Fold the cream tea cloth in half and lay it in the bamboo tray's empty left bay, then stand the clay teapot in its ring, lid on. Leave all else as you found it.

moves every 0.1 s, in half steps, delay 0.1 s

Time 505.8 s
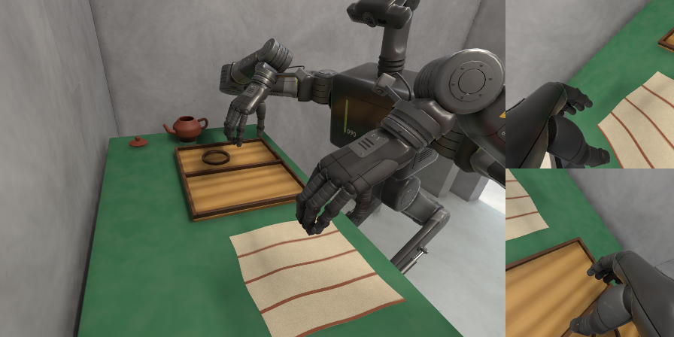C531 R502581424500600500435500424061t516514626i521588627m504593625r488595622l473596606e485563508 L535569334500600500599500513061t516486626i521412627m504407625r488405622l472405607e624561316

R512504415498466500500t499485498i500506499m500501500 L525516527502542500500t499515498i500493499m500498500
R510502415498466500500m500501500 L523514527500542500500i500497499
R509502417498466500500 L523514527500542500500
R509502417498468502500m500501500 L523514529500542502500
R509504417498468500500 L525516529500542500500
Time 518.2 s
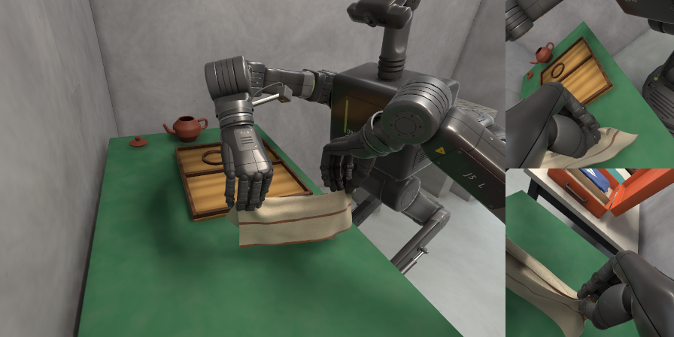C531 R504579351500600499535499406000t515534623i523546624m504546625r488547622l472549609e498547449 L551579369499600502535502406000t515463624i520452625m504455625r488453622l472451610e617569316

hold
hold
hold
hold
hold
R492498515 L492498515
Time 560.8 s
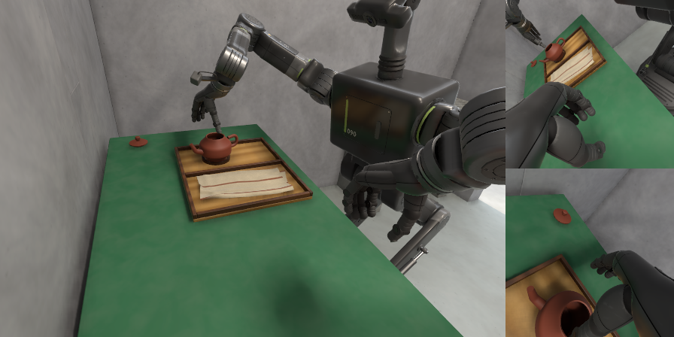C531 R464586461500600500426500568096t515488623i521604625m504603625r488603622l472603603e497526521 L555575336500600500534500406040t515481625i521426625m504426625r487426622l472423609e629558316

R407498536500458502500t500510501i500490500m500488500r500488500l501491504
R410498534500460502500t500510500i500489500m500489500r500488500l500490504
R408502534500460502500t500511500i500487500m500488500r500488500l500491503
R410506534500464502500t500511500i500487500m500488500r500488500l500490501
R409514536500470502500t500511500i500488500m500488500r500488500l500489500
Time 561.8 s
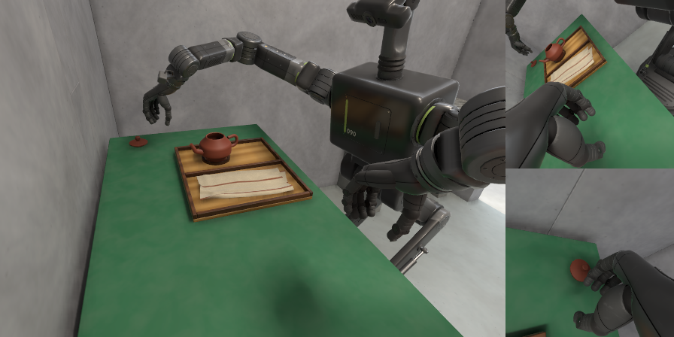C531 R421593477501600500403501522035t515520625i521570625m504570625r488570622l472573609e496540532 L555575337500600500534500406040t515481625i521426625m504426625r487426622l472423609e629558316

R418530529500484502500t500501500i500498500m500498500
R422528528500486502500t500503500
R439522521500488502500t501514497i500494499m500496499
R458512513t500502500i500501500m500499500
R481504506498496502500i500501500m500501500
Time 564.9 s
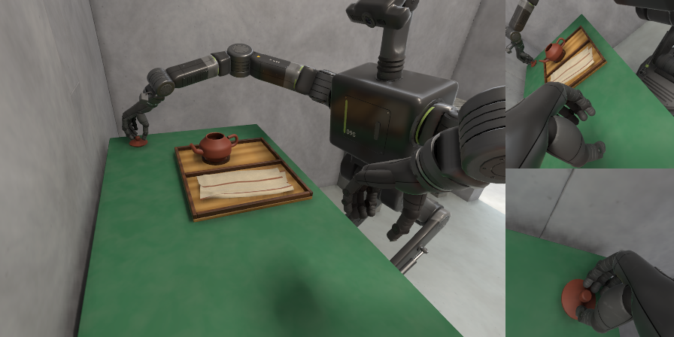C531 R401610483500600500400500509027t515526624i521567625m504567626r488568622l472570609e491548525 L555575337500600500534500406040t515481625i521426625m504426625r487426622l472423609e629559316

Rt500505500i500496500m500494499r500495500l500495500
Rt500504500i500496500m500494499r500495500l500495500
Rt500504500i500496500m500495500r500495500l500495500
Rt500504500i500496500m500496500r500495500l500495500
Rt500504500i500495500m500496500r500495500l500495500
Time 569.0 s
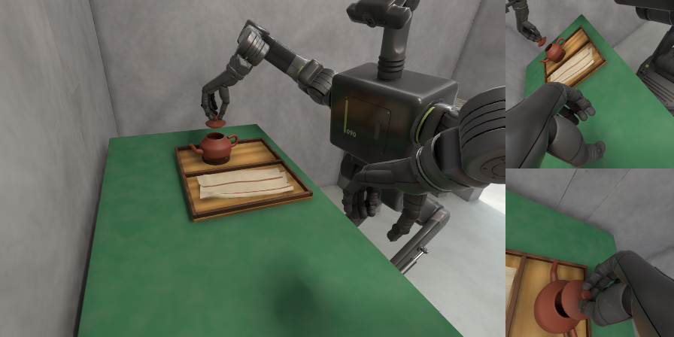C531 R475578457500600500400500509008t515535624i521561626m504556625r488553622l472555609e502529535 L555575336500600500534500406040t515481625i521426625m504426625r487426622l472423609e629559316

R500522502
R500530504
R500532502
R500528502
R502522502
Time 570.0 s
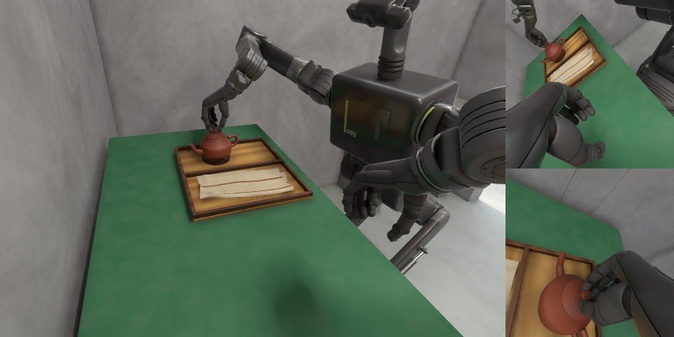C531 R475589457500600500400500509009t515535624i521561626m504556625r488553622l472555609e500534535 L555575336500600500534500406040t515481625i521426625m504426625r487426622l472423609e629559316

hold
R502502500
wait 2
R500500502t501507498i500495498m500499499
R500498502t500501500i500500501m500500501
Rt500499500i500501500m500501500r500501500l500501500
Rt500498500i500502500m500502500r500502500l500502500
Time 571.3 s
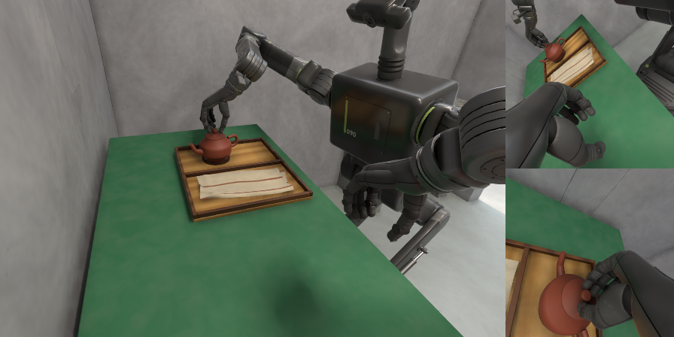C531 R475588457500600500400500509027t515526625i521569626m504567626r488563622l472568609e500534535 L555575336500600500534500406040t515481625i521426625m504426625r487426622l472423609e629559316

R502464502t500482500i500517500m500516500r500519500l500520500
R499452510t500483500i500516500m500517500r500521500l501517499e513482508
R498448522i500510500
R491450545m500508500r500509500l501505499
R486458569
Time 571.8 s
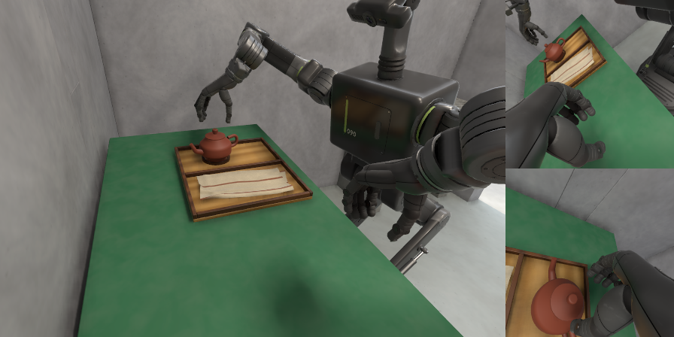C531 R474578461500600500400500509069t515505625i521590626m504588626r488588622l473591609e504532538 L555575336500600500534500406040t515481625i521426625m504426625r487426622l472423609e629558316

R480464588
R479468598
R479472598
R482474593
R486478573502500500500
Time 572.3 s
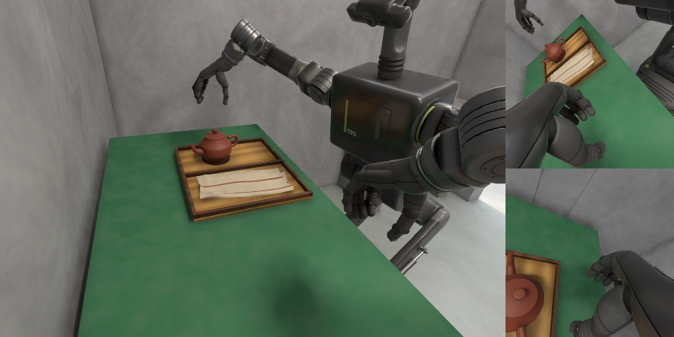C531 R469571483500600499400500509070t515504625i521590626m504589626r488589622l473591609e513546554 L555575337500600500534500406040t515481625i521426625m504426625r487426622l472423609e629558316

R490484549e512538519
R495492526e505522509
hold
hold
hold
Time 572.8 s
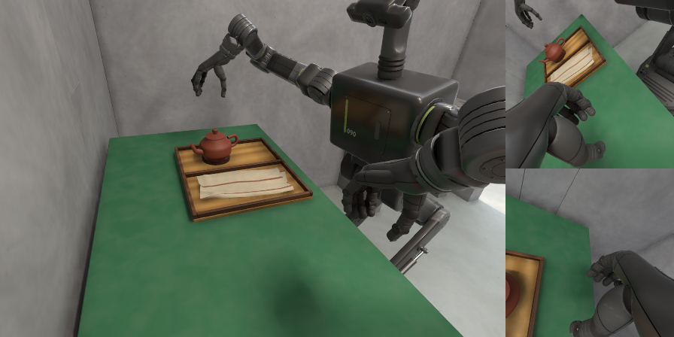C531 R467570489500600500400500509070t515504625i521590626m504589626r488589622l473591609e515551557 L554575337500600500534500406040t515481625i521426625m504426625r487426622l472423609e629558316

hold
hold
hold
hold
hold
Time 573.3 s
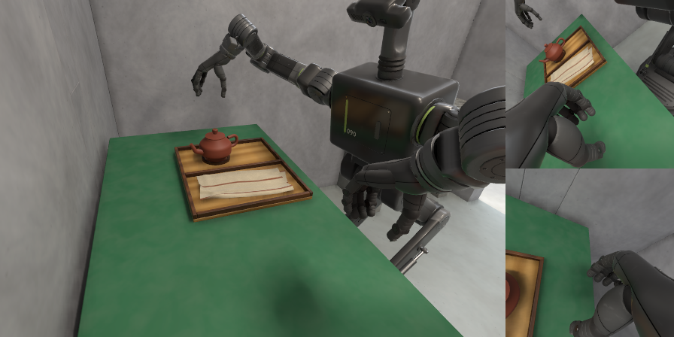C531 R467570489500600500400500509070t515504625i521590626m504589626r488589622l473591609e515550557 L555575337500600500534500406040t515481625i521426625m504426625r487426622l472423609e629558316

hold
hold
hold
hold
hold
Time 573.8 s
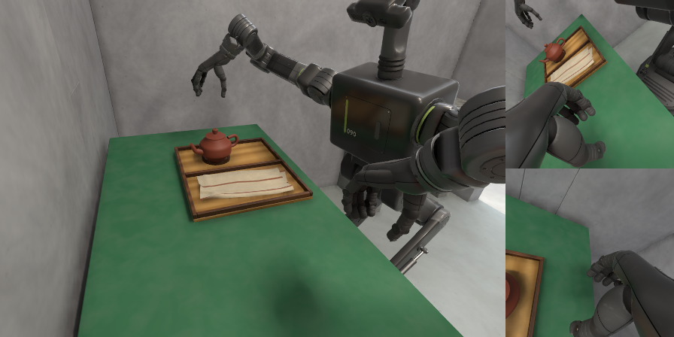C531 R467570489500600500400500509070t515504625i521590626m504589626r488589622l473591609e515550557 L555575337500600500534500406040t515481625i521426625m504426625r487426622l472423609e629558316

done
